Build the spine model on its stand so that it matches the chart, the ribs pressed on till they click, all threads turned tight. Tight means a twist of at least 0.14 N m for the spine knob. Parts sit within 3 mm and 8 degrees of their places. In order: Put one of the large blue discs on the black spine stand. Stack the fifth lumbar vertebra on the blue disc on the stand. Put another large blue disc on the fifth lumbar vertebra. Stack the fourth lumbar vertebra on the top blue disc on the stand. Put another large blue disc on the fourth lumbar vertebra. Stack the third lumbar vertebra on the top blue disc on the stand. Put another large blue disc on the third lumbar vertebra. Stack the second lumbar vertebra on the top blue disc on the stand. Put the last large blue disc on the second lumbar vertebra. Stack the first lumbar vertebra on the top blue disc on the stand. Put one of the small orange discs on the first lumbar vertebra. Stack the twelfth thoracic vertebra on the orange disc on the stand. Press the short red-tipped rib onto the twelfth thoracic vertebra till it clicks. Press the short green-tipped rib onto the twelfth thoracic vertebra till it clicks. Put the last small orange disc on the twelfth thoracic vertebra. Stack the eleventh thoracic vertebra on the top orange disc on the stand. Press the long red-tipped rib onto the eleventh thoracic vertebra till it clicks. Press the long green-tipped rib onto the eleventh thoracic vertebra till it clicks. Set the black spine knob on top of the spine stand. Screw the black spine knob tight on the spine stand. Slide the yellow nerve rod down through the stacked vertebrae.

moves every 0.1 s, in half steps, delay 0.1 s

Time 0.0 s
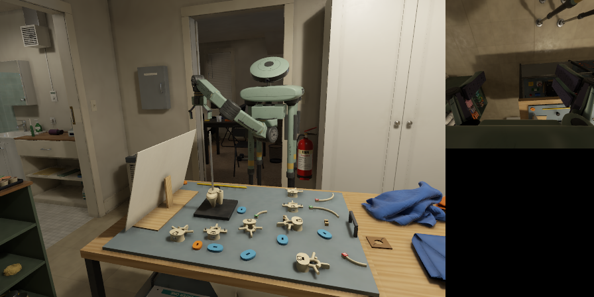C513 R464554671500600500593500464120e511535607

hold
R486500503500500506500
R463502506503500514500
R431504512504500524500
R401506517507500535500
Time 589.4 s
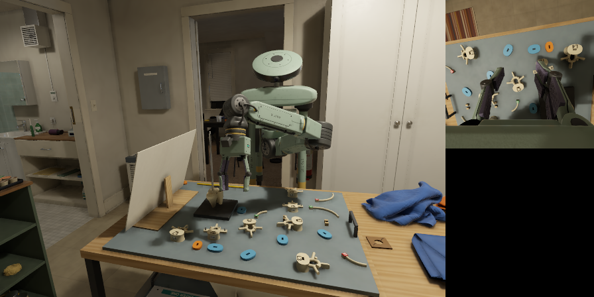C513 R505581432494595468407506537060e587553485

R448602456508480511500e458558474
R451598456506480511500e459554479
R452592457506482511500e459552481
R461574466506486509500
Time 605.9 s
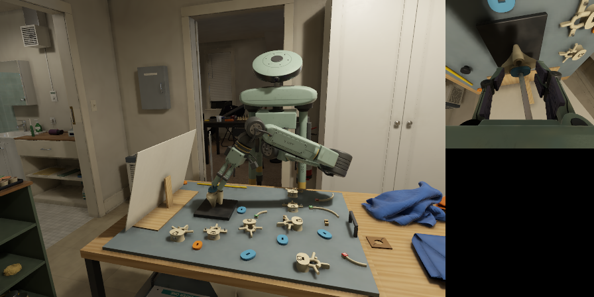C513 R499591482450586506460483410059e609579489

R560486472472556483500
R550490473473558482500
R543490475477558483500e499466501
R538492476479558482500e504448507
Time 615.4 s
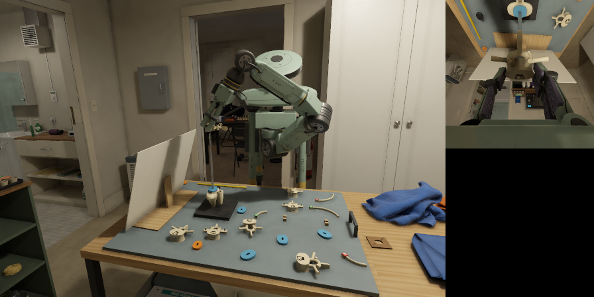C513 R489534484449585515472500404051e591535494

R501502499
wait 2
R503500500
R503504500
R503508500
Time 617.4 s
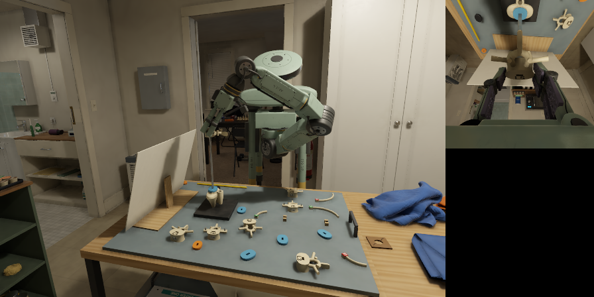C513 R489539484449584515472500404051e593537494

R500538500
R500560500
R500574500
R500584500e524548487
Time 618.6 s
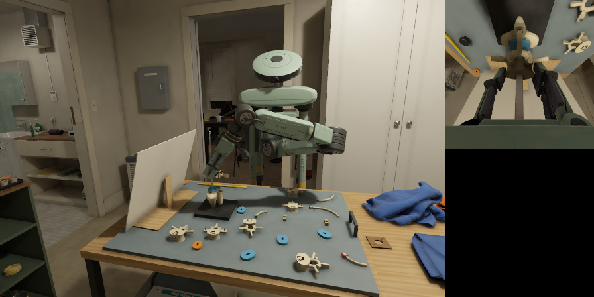C513 R488581484449585515472500404051e604558489

R501542499500500500500
R499522499
R499508499500500500515
hold
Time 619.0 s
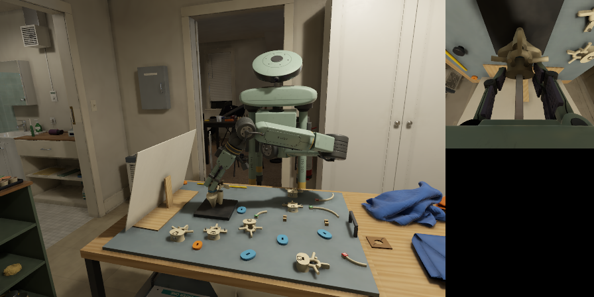C513 R489591484449584515472500404051e606563489

hold
hold
hold
hold
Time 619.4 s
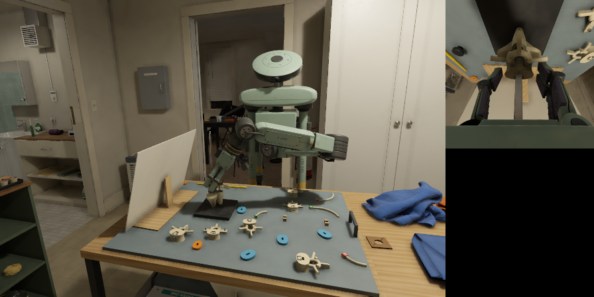C513 R488591484449584515472500404066e606563489

R513482499
R528466492
R557456483499500504500
R578468476499500507494
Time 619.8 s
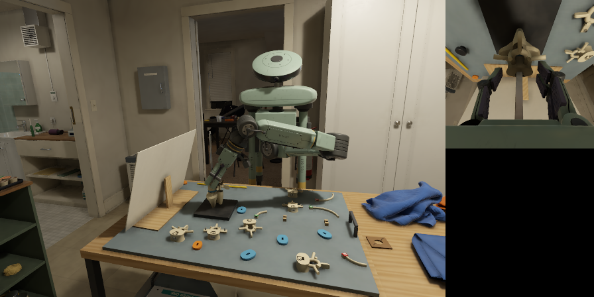C513 R492587483448584515472500404066e610562491

R585512478496500513500e582560543
R576560483493500516493e580588547
R562592492490498507500e571582548
R550598499489496494500
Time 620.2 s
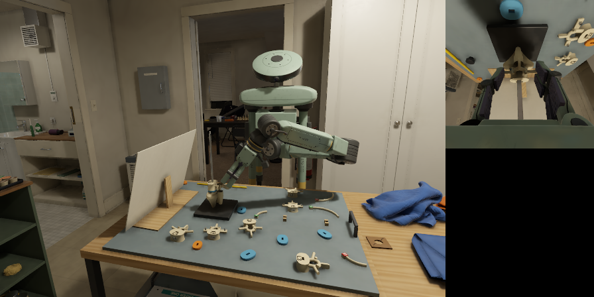C513 R507589479442580512473494404058e623572498

R534580503490498487500
R525558503494498489500
R514530500
R506512500
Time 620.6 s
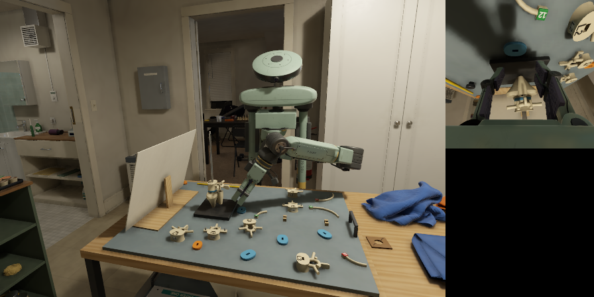C513 R515606479445583506474490404058e630579505

R500502500499500499500
hold
hold
R500516503501504499500
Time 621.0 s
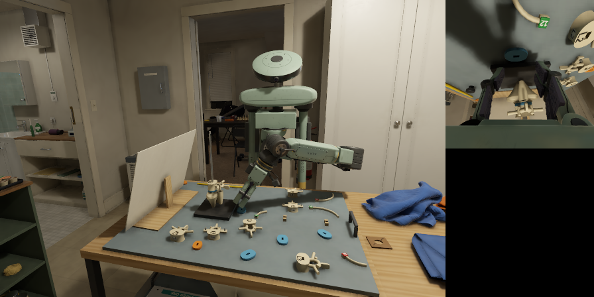C513 R516607479446584505474489404058e631579505

R500534506501506499500
R500542506500508500500
R501534504
R500520503500502500500
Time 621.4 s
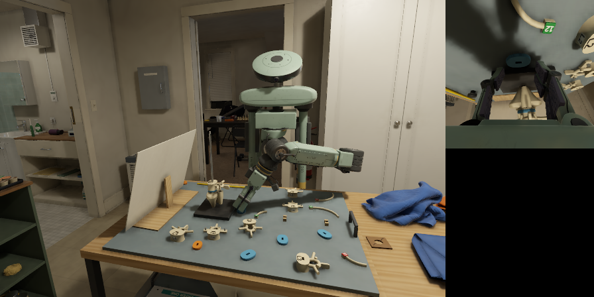C513 R516613479447584507471490405058e631582505

hold
hold
R501500499500500500479
hold
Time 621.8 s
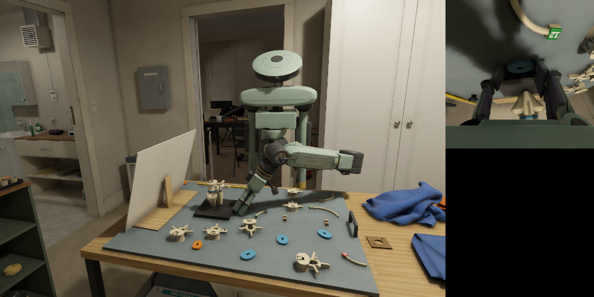C513 R516615480447584508470490405058e631583506

hold
hold
hold
hold
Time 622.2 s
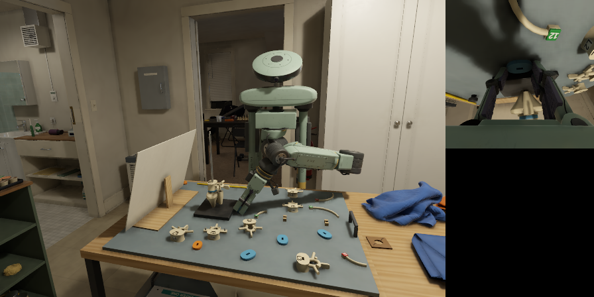C513 R516615480447584508470490405046e631584506

hold
hold
R499476499
R497448497e494478491
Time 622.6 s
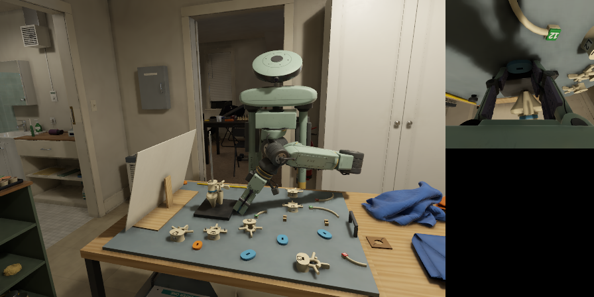C513 R516615480447584508470490405046e631584506

R494412491496498501500e489460489
R493390487494498503500e484446487
R492378483496498504500e480440486
R489372480494496506500e479438487
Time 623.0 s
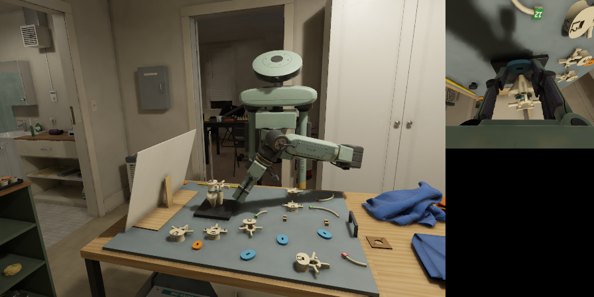C513 R515600478446584505471487405046e629576504

R487374479494496506500
R487370479493496507500
R487374479493496507500
R485374479493496507500
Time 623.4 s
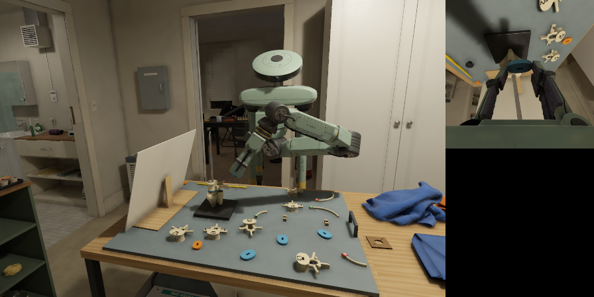C513 R512570474442582500474482405046e623559501

R482374482494496506500e458436491
R475372489496496504500e449432491
R462380501
R448394515501500499500
